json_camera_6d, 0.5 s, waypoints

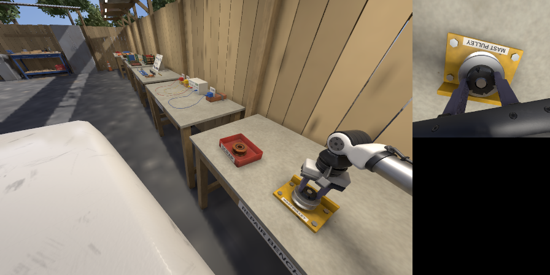R 373 194 496, -1 81 59, -84 -32 43, 44. Base. Camera 537, 0 -81 -59
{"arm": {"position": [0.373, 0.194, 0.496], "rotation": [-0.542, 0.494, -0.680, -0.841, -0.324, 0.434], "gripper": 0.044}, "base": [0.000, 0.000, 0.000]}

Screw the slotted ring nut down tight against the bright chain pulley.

{"arm": {"position": [0.372, 0.195, 0.495], "rotation": [-0.995, -0.056, 0.085, 0.102, -0.582, 0.807], "gripper": 0.034}, "base": [0.000, 0.000, 0.000]}
